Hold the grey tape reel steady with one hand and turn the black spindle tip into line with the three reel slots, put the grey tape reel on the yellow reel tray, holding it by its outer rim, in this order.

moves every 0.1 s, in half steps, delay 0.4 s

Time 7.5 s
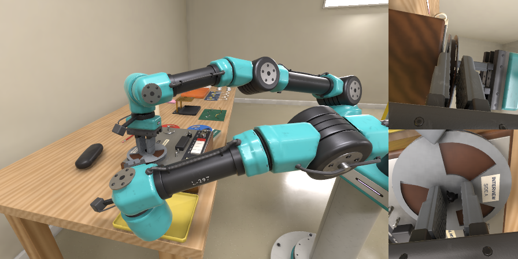C524 R459576384498600493403500525026 L452578367458500591500400500011

R498462500498500508500
R498466500498500506500
R500480498
R500494498
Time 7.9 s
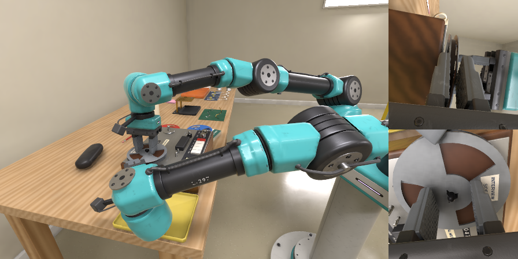C524 R459573384497600493403499524040 L452578367458500591500400500011

R500498500
hold
hold
R500500500500500500540
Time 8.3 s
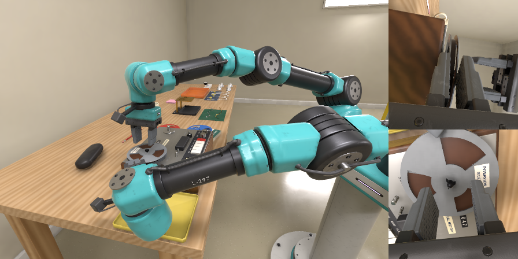C524 R458568384494599492403496524040 L452578367458500591500400500011

R500500500500500500540 L500498500
R500498500500500500540
R500496500500500500540 L500496500
R500496500500500500534
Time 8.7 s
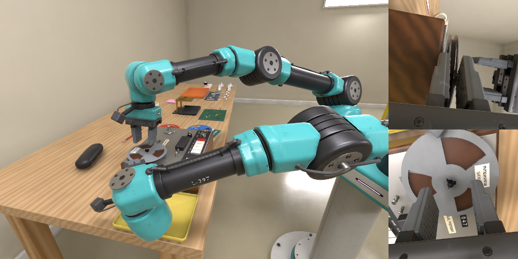C524 R458568384494599492403496524040 L452578367458500591500400500011

L500496500
R500496500 L500496500
R500492500 L500492500
R500492500 L500490500
